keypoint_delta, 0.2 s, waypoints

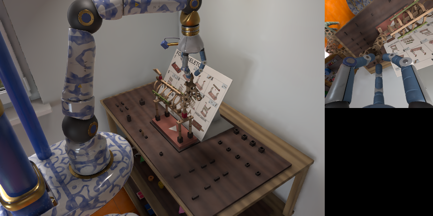R 79 446 861, 2 100 0, 51 -1 86, 21, tips 0 -19 146, 16 9 146, -16 9 147. Base. Camera 833, -3 57 82, 100 6 0

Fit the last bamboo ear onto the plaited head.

R468470512492500499509500498t500500500i501501500m499501500 B500500500
